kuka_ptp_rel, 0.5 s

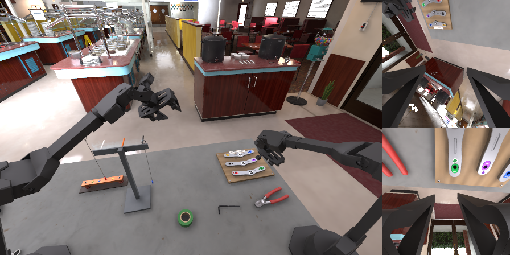R joints 22 7 111 -30 68 108, 421 -427 97, 13 -45 -88, 96 28 -1, 36. L joints 47 22 45 1 65 47, 461 31 365, 49 -56 -67, 16 81 -56, 66. Camera -73 -6 684, 80 -6 -59, -7 -100 0

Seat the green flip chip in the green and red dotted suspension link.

R: PTP_REL {A1 -1.09, A2 6.91, A3 -1.57, A4 1.27, A5 -6.45, A6 0.41}
R: GRIP(0.0)
